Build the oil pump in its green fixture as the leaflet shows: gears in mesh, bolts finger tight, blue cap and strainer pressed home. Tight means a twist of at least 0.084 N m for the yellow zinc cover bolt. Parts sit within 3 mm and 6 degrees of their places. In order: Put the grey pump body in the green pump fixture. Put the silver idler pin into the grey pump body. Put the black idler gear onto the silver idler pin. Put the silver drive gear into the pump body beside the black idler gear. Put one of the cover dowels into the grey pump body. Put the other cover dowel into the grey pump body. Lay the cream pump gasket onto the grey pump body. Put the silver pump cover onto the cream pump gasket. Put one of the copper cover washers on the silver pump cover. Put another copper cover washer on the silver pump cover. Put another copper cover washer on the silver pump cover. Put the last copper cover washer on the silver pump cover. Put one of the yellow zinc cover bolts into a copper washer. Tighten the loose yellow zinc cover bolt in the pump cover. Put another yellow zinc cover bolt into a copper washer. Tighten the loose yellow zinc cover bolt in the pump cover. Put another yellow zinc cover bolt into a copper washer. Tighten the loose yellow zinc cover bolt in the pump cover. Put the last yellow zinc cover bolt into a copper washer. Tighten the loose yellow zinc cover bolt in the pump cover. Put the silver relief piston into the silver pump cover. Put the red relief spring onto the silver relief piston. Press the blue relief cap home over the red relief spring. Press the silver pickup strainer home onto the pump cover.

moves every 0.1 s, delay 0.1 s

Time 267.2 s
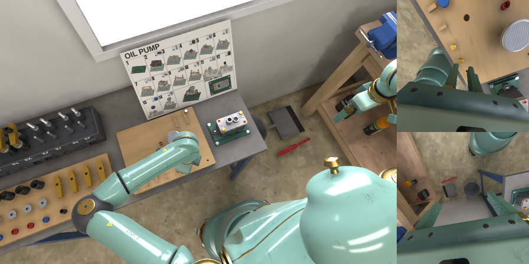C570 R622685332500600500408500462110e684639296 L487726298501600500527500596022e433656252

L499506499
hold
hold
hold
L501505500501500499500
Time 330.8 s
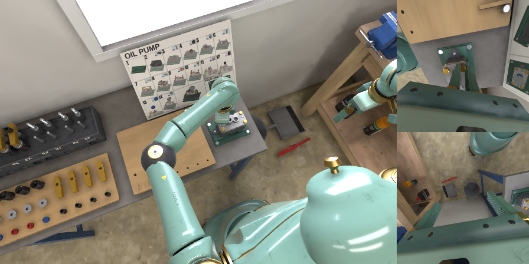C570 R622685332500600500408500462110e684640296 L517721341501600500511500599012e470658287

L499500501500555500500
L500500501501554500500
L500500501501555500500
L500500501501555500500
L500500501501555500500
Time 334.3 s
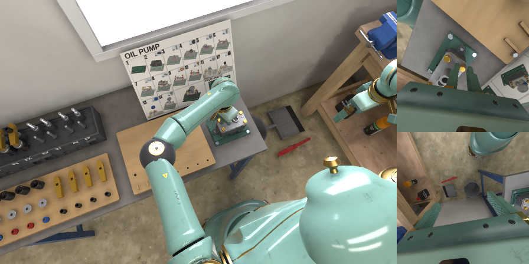C570 R622685332500600500408500462110e684640296 L517721342500600500422500563019e471653288

L500499499500444500500
L500499499500445500500
L500500499500446499500
L500500500501445500500e503485502
L500499499500445500500
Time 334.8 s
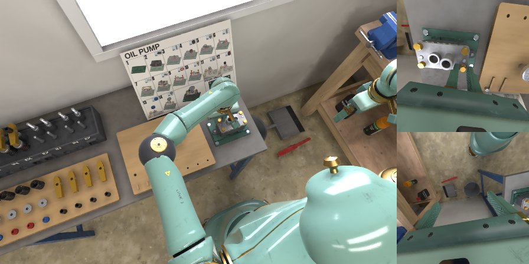C570 R622685332500600500408500462110e684640296 L517721342501600500406501465019e471647288

L500498500500448500500
L500499500500459500500
L500500499500474500488
L500500499500491500500
L500499500500505500500
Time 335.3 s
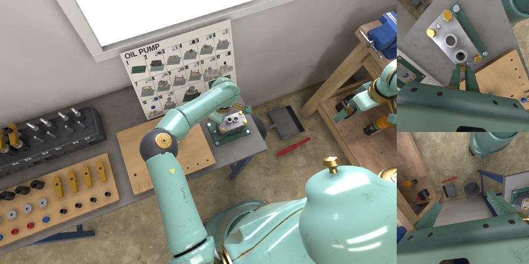C570 R622685332500600500408500462110e684640296 L517721342500600500453500412012e473641289

L500499500500517500500
L500499500500528500500
L500500500500539500500
L500500500500546499500
L500500500500549499500
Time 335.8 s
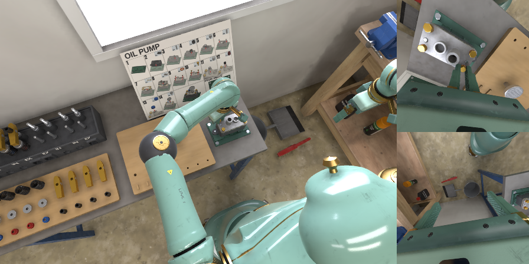C570 R622685332500600500408500462110e684640296 L517721342500600500417500444012e472644289

L500500500500551500500
L500500500500551500500e498508498
L500500500500550500500
L500500500500550500500
L499500500500550500500
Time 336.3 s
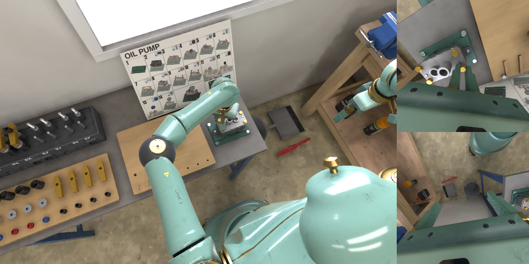C570 R622685332500600500408500462110e684640296 L517721342501600500406501535012e471650288

L499500500500550500500
L499500500500551500500
L499500500500551500500
L500500500501551500500
L500500500501550500500
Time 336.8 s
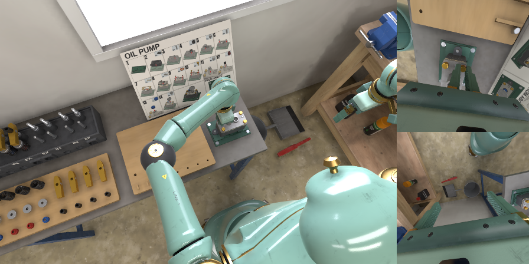C570 R622685332500600500408500462110e684640296 L517721342501600499473501596012e470656287

L500500501500551500500
L500500501500551500500
L500500501501551500500
L500500501501551500500
L500500501500551500500
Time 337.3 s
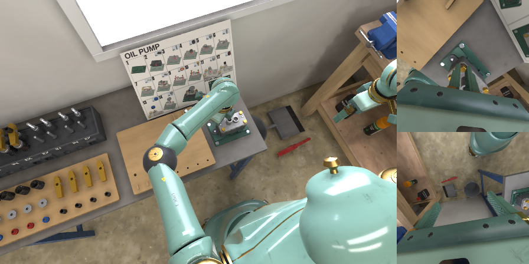C570 R622685332500600500408500462110e684640296 L517721341500600499563500578012e471662286

L500500501500550500500
L500500501501550500500
L500500501501551499500
L500500501500550499500
L500500501500544500500
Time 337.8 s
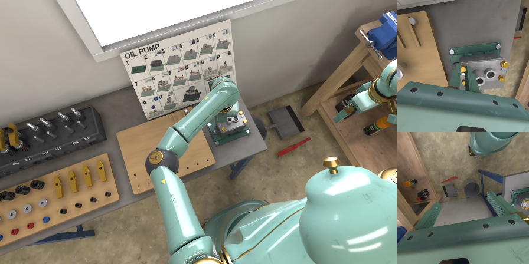C570 R622685332500600500408500462110e684640296 L516721341500600499600500494012e472666285

L500500500501537500500
L501500500501531500500
L501500500500525500500
L501500500500514500500
hold
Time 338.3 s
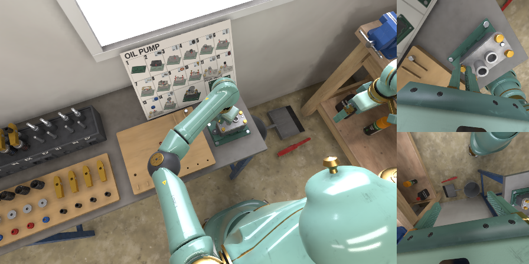C570 R622685332500600500408500462110e684640296 L516721341500600499580500440012e473669285

hold
L500500500500501499514
L500500500500501499507
hold
hold
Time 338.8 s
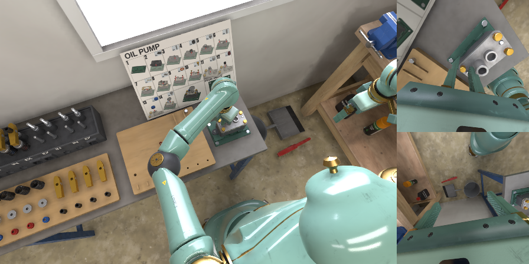C570 R622685332500600500408500462110e684640296 L516721342501600499579499438019e473670284

hold
hold
L500492500
L499485500500497500500
L493484503500483500500
L486487507500468500500
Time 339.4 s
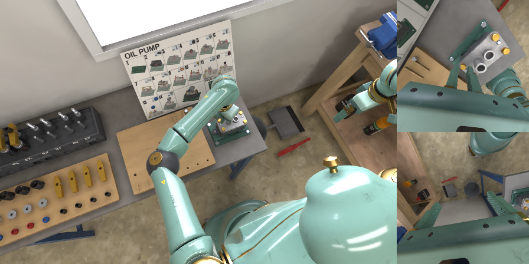C570 R622685332500600500408500462110e684640296 L516717342501600499581499442019e472668285

L482492509500459500500
L480496510500455500505
L480498510500454500500
L481499510500455500497
L481501510500455500500
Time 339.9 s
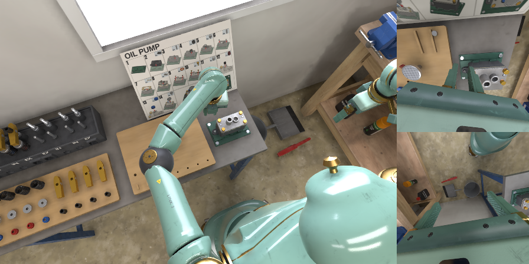C570 R622685332500600500408500462110e684640296 L506714347501600500598499517022e469662285

L480502510500455501500e498490501
L480504509500455501500
L480505509500454500500
L481507510500455500500
L481508510500455500500
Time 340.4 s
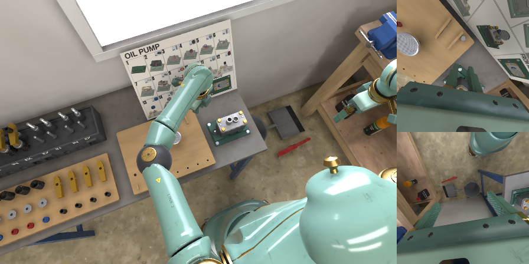C570 R622685332500600500408500462110e684640296 L495717352501600499551500586021e468658285

L481511509500455501500
L480514509500456501500
L483518508501461500500
L487520507501469500500
L491517504500481501500
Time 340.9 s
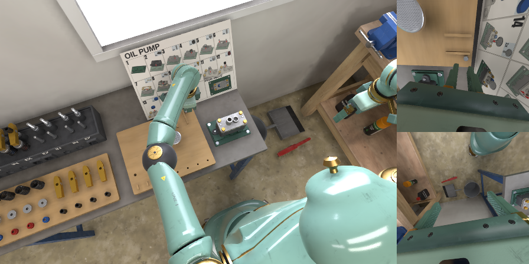C570 R622685332500600500408500462110e684640296 L485725357501600499475501597021e471659287

L496513501500491501500
L499507500
hold
L500499500500500500500
hold
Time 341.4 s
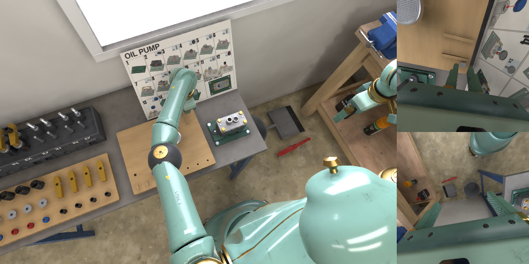C570 R622685332500600500408500462110e684640296 L484730358501600499463501593021e474662287

hold
L500504500
L500508499501500500500
L501508499
L500506499
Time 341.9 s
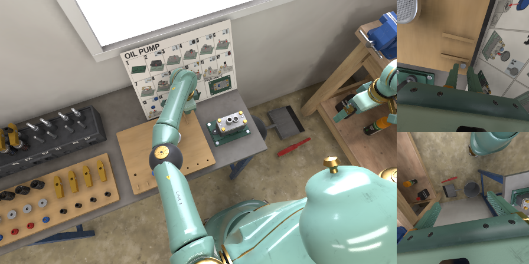C570 R622685332500600500408500462110e684640296 L484732358501600500462500593021e475663287

hold
L500501500
L501500500500500500487
hold
L500499500
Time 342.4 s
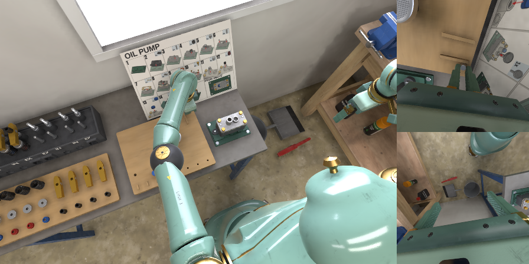C570 R622685332500600500408500462110e684640296 L484733358501600500462500593013e475664287

hold
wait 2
L501492499
L503483498e491489499
L509470495e486482499
L517461491
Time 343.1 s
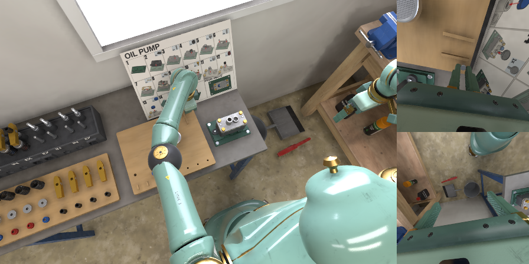C570 R622685332500600500408500462110e684640296 L484730358501600500462500593013e473662287

L528460487
L536465484
L543472481
L547478480
L549485479
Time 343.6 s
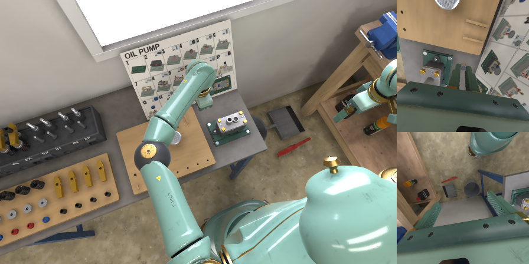C570 R622685332500600500408500462110e684640296 L500711351500600501462500593013e468652286

L549492478
L545498480
L536504484
L523508490
L511509495
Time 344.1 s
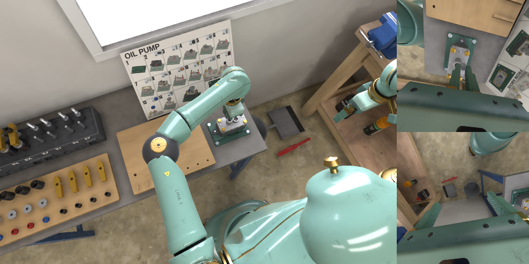C570 R622685332500600500408500462110e684640296 L524708341500600500462500593013e474648289

hold
hold
hold
L500501500
L499502500
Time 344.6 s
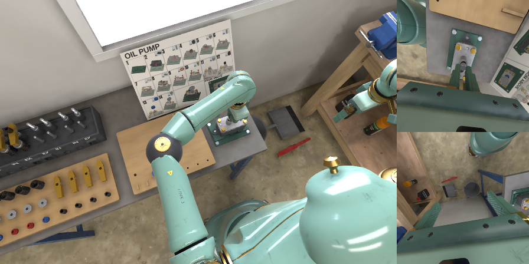C570 R622685332500600500408500462110e684640296 L527710340501600500462500593013e475650290

L499503500
L500503499
L500503499
L500503499
L500504500
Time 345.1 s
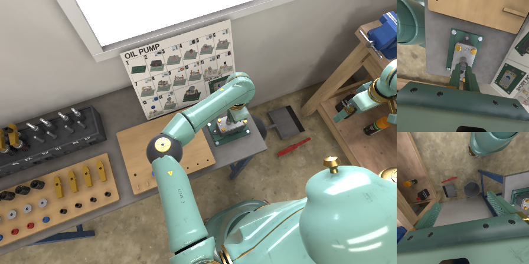C570 R622685332500600500408500462110e684640296 L527712340501600500462500593013e475651290

L500504500
L500503500
hold
hold
hold
L500499499500500500514
